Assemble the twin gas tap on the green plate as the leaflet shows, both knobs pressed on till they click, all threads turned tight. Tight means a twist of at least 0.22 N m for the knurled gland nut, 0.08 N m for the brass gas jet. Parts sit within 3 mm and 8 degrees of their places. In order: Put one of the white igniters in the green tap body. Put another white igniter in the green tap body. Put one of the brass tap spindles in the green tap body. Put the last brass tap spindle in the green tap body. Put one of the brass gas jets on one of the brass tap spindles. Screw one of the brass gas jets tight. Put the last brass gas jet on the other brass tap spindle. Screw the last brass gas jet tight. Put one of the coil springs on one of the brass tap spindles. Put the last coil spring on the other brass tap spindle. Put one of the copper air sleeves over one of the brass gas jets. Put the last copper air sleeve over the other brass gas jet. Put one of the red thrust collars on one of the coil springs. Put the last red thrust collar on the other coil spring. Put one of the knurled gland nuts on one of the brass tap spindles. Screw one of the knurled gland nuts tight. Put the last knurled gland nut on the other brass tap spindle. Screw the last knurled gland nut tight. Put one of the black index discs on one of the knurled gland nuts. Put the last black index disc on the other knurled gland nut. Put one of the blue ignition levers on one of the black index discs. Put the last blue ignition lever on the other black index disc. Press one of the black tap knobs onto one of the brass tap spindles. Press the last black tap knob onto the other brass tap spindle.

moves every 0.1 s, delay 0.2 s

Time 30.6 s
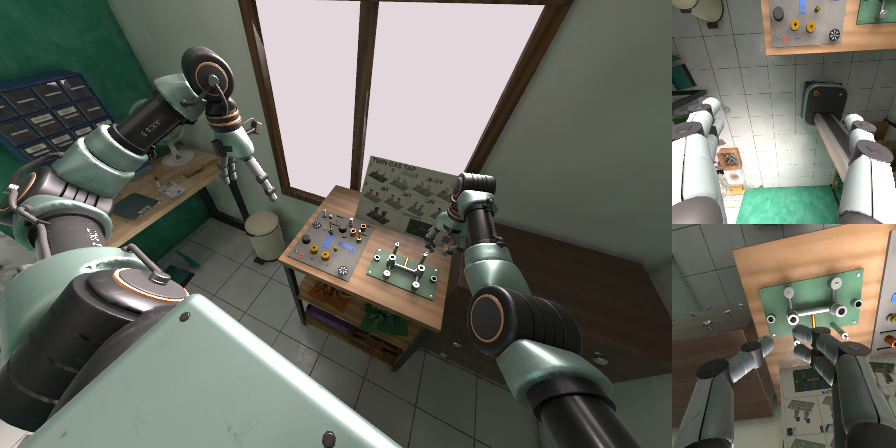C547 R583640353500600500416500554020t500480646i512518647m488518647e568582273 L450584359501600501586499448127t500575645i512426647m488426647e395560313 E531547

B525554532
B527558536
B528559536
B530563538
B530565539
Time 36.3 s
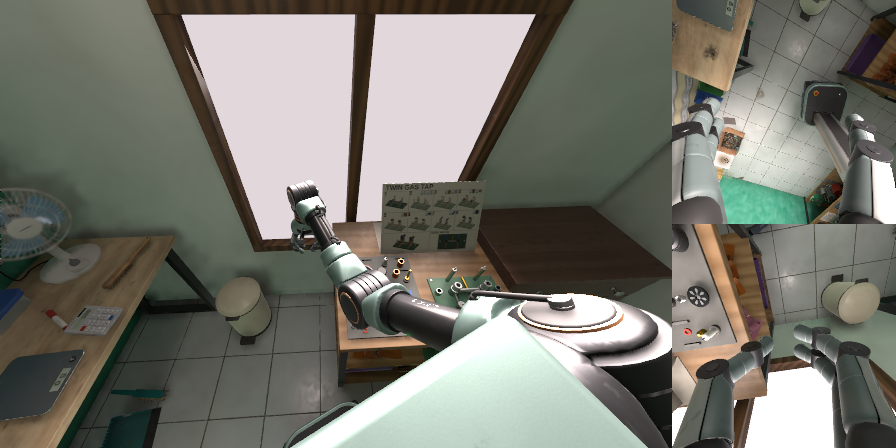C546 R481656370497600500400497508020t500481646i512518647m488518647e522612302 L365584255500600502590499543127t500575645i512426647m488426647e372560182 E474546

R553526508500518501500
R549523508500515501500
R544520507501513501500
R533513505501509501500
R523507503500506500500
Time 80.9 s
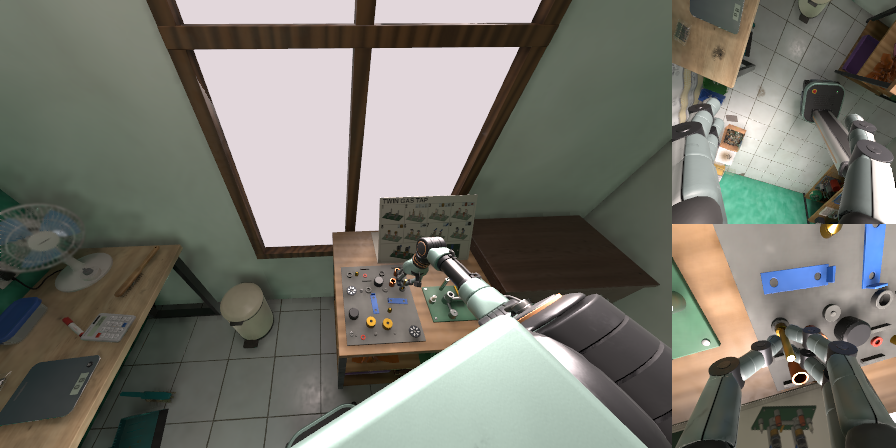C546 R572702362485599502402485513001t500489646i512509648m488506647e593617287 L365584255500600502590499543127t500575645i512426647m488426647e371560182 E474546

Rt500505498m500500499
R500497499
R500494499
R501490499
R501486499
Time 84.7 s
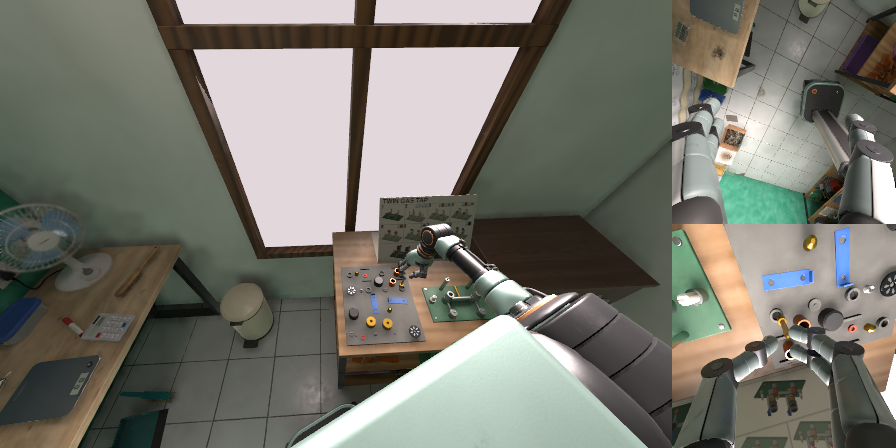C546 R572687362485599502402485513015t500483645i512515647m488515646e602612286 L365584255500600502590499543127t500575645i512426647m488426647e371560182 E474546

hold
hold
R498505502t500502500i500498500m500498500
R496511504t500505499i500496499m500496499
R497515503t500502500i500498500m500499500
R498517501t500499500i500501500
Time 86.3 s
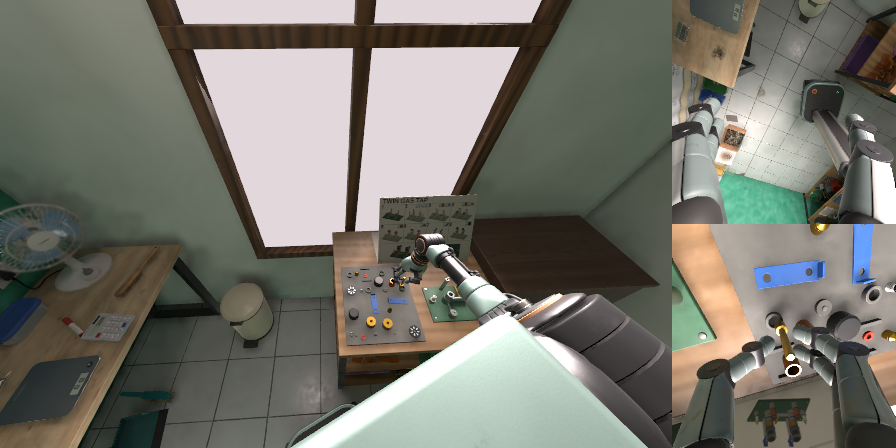C546 R570699364485599502402485512014t500484645i512515647m488515646e593617288 L365584255500600502590499543127t500575645i512426647m488426647e371560182 E474546

Rt500504500i500495500m500495500
Rt500504500i500495500m500495500
Rt500504500i500495500m500495500
Rt500504500i500495500m500495500
Rt500501499i500498499m500499499
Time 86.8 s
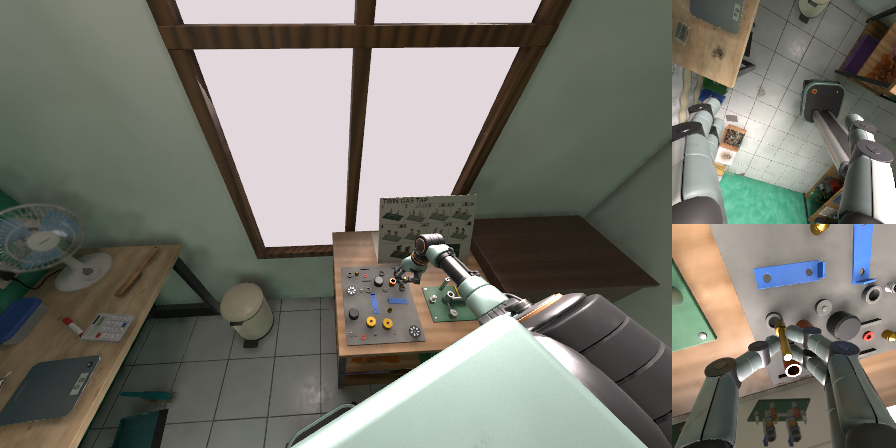C546 R570699364485599502402485512002t500489645i512509647m488508647e593617288 L365584255500600502590499543127t500575645i512426647m488426647e371560182 E474546

Rt500504498i500496498m500498499
Rt500507496i500493496m500496497
Rt500509496i500492496
Rm500495498
R500497499m500497499
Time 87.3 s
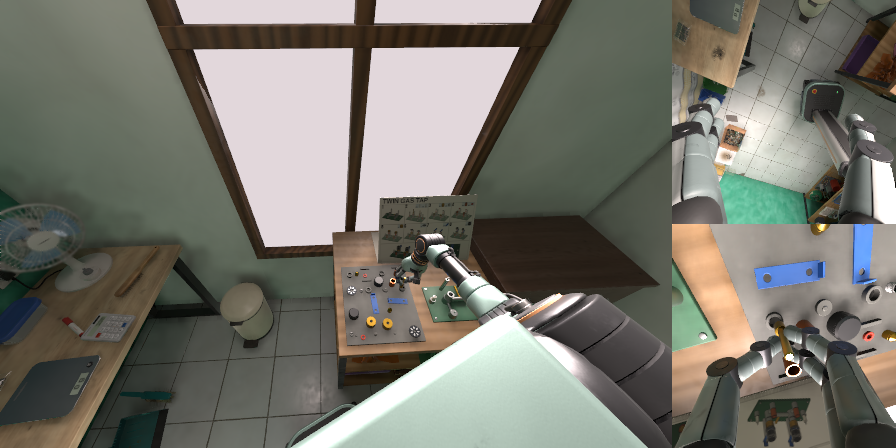C546 R570699364485599502402485512000t500491644i512508647m488503644e593617288 L365584255500600502590499543127t500575645i512426647m488426647e371560182 E474546

R500494499i500491496
R501489499
R501486499
R501484500
R500483499
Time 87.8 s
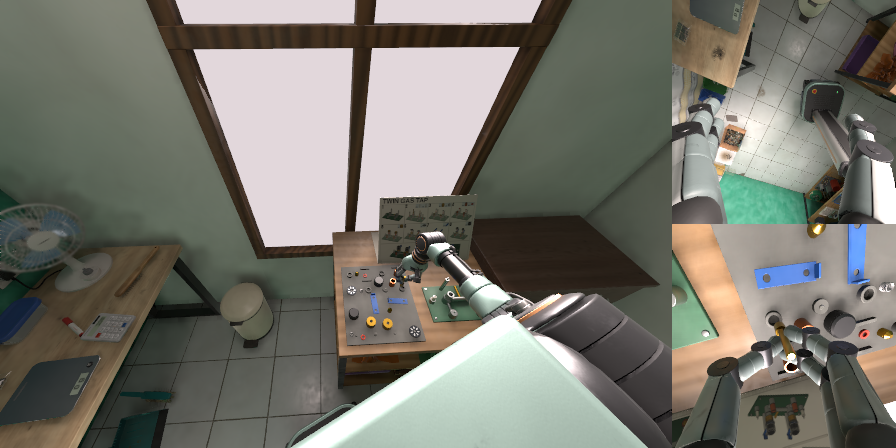C546 R570695364486599502402485512000t500492644i512508647m488502644e595616287 L365584255500600502590499543127t500575645i512426647m488426647e371560182 E474546

R500485499
R500490499
R501495499
hold
hold
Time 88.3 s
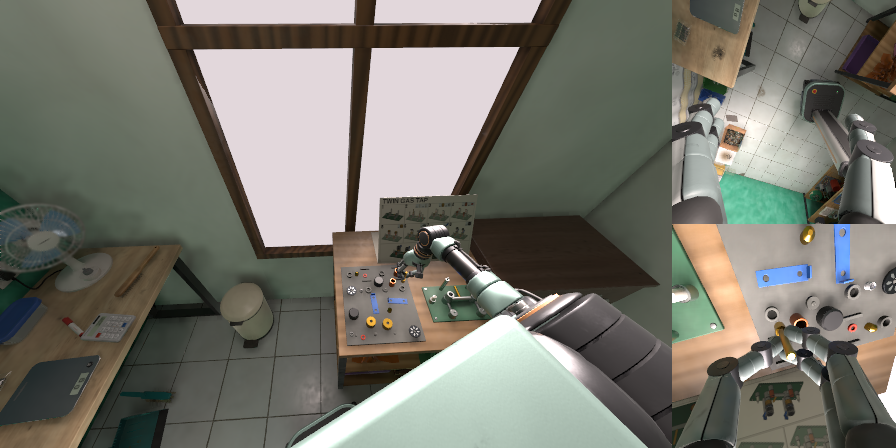C546 R570689364485599502402485512000t500492644i512508647m488502644e599614287 L365584255500600502590499543127t500575645i512426647m488426647e371560182 E474546

hold
R511498496
R524496492500499501500
R538493487499497501500
R548490484499496501500
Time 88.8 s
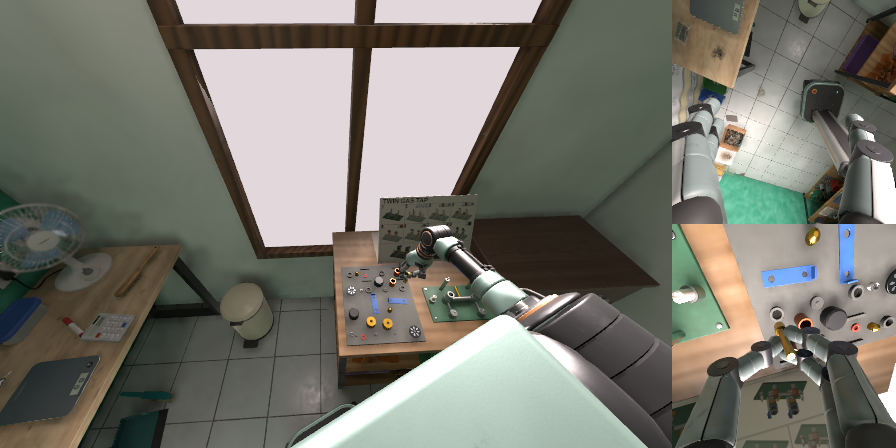C546 R575689362485599502402485512000t500492644i512508647m488502644e603611286 L365585255500600502590499543127t500575645i512426647m488426647e371560182 E474546

R553488483498495501500
R553489483498495501500
R550492484499496501500
R544496485499496501500t500506498i500490496
R531500489
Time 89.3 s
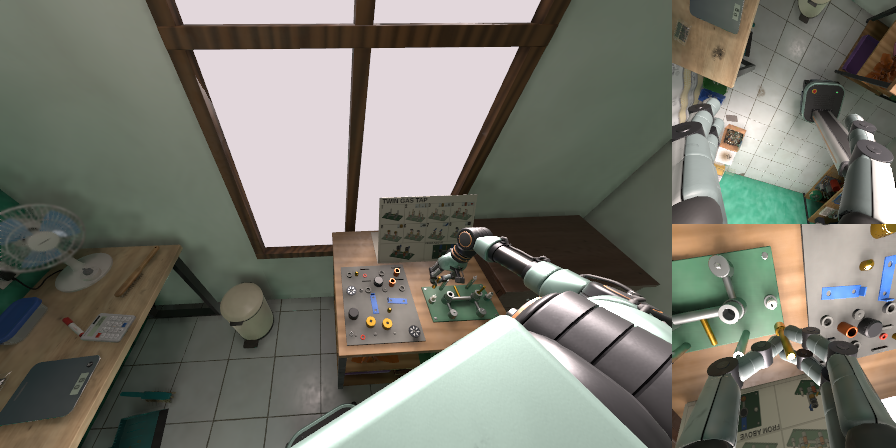C546 R602684354483599498401484504000t500492644i512508647m488502644e621590284 L364584255500600502590499543127t500575645i512426647m488426647e371560182 E474546

R521501492499499500500
R511501495
hold
R500499499
hold
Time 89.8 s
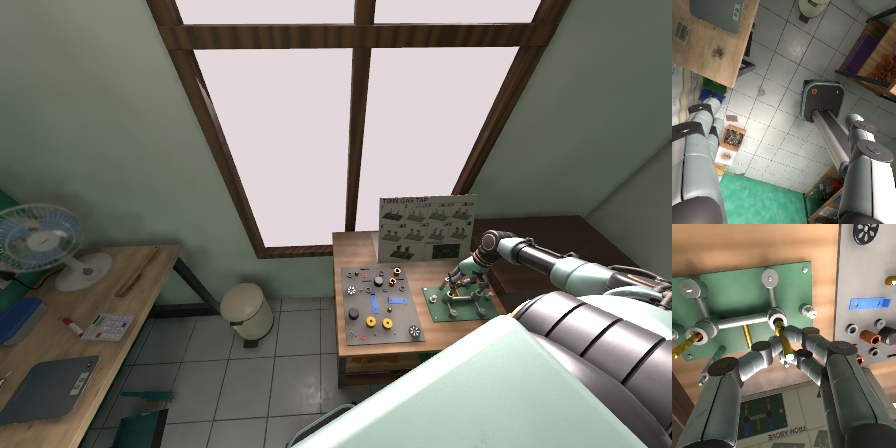C546 R612685350483598496401483502000t500491645i512508647m488502644e623585284 L364584255500600502590499543127t500575645i512426647m488426647e371560182 E474546

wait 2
R500503498501499499500
R499507498502499498500
R499506498
R500503498
R500503498
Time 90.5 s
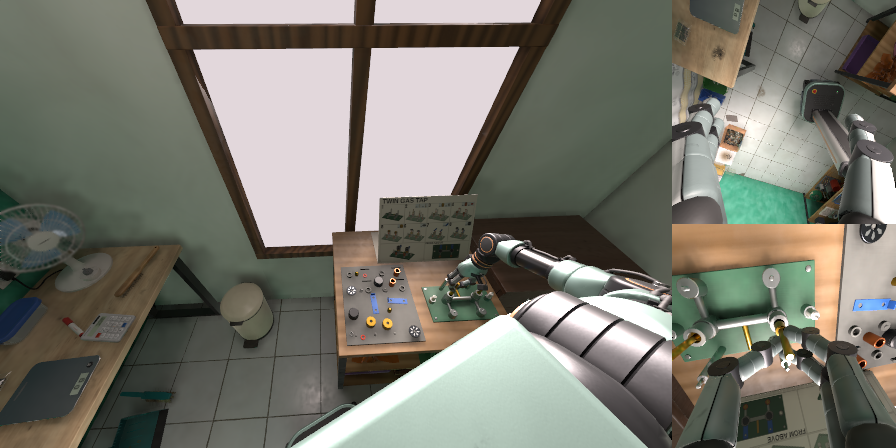C546 R612687350485599498401485501000t500491645i512508647m488502644e622587283 L365584255500600502590499543127t500575645i512426647m488426647e371560182 E474546

R500503499
hold
R500500499
hold
hold
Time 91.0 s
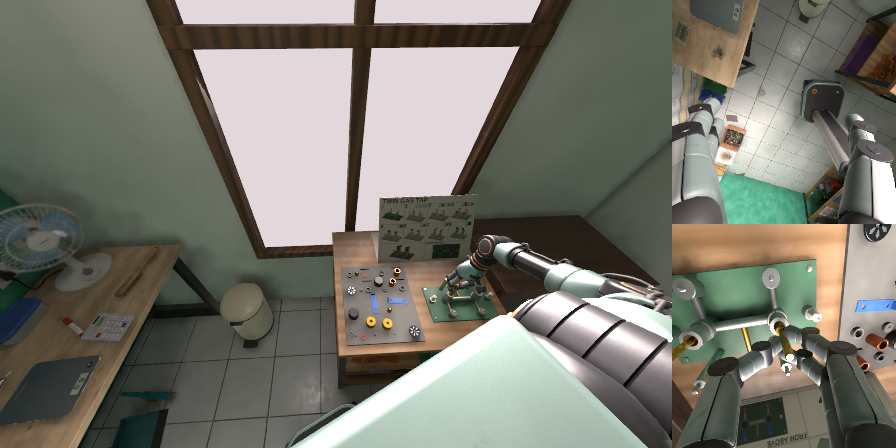C546 R612688350485599498401485501000t500491645i512508647m488502644e622589283 L365584255500600502590499543127t500575645i512426647m488426647e371560182 E474546

R501506499
R501512499
R500512499
R500508499
R500504499
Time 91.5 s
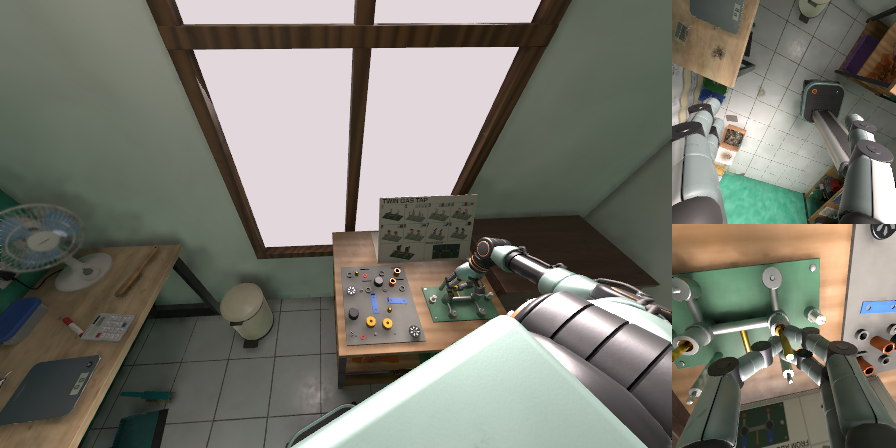C546 R612692350485599498401485501000t500491645i512508647m488502644e619594283 L365584255500600502590499543127t500575645i512426647m488426647e371560182 E474546

hold
hold
Rt500505498i500493497
Rt500502499i500497499m500499500
Rt500499500i500501500m500501500
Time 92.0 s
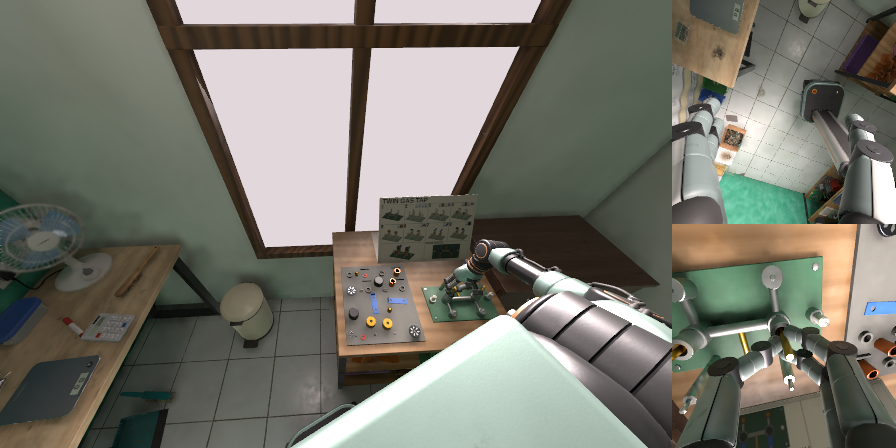C546 R612694350485599498401485501000t500491645i512508647m488502644e618596283 L365584255500600502590499543127t500575645i512426647m488426647e371560182 E474546

Rt500498500i500502500m500502500
Rt500497500i500503500m500504500
Rt500496500i500504500m500505500
Rt500493500i500506499m500510501
Rt500496501i500505500m500510502
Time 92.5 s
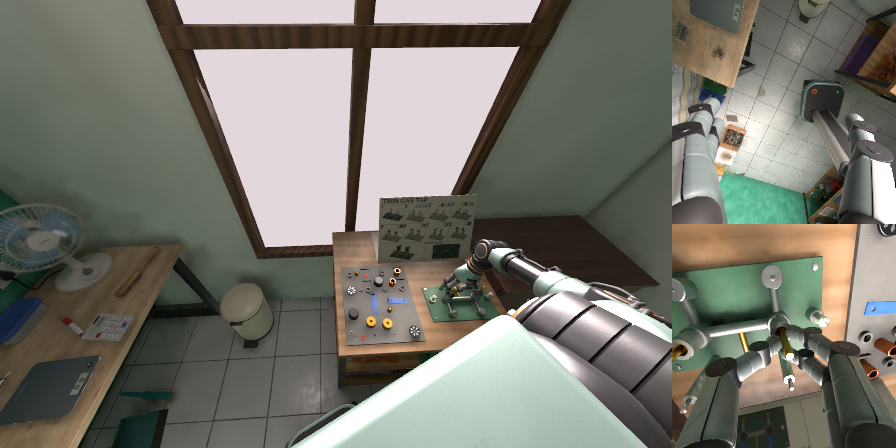C546 R612694350485599498401485501002t500488645i512511647m488504644e618595283 L365584255500600502590499543127t500575645i512426647m488426647e371560182 E474546

Rt500497500m500508502
hold
R501497499m500503501
R501487499
R500476499t500498501i500502500m500503501
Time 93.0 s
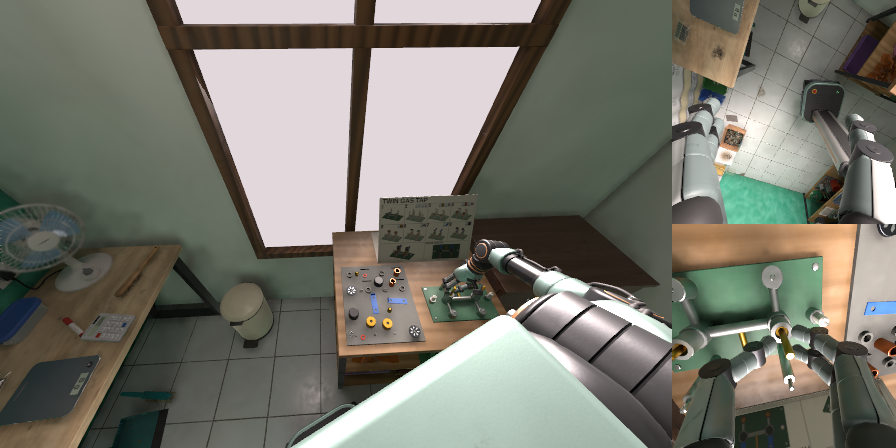C546 R612694350485599498401485501015t500483645i512516647m488514646e618595283 L365584255500600502590499543127t500575645i512426647m488426647e371560182 E474546

R500471499
R497471500500500500500m500502500
R486477501500500499500t500499500
R473488502
R458499501500499499500
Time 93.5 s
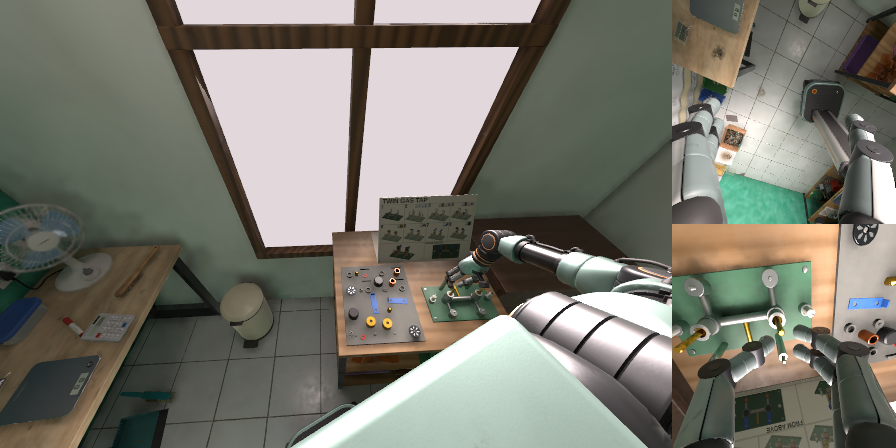C546 R611681350486599498401486501019t500482646i512518647m488517647e625581285 L364584255500600502590499543127t500575645i512426647m488426647e371560183 E474546

R446509499501499498500
R443517497501500497500
R441522494501500497500
R443525489501499497500
R447525485
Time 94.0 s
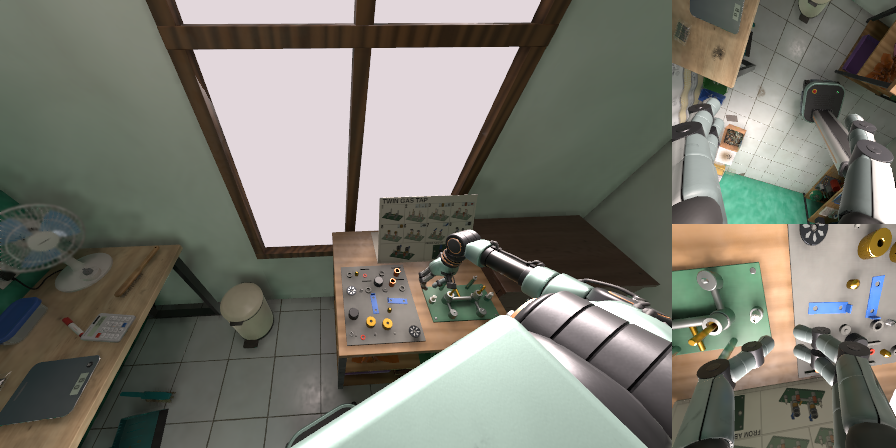C546 R585685350490599499401490500020t500481646i512518647m488518647e619595282 L365584255500600501590499543127t500575645i512426647m488426647e371560182 E474546

R451524481501499498500
R458521479
R470514481501500499500
R482508485
R491504491
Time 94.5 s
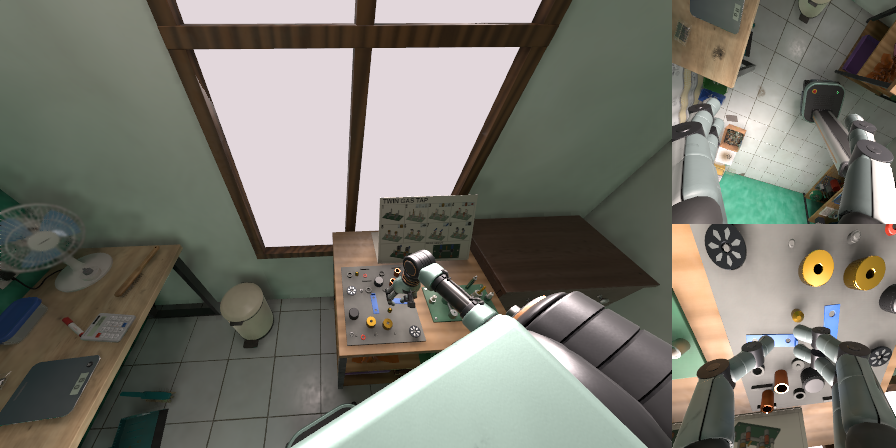C546 R559698341493600500400493499020t500481646i512518647m488518647e597620272 L365585255500600502590499543127t500575645i512426647m488426647e371560182 E474546

R498501497500500500500
hold
hold
R502506500
R502513499
